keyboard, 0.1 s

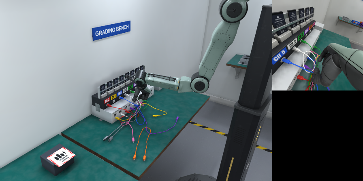R 20 742 1337, -33 94 7, 60 15 79, 15, tips 22 32 129, 23 80 131, 8 52 89, -13 48 80. Base. Camera 860, 1 45 90, 100 -2 0

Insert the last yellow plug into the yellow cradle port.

> d26 f4 s8 i1 q1 l2
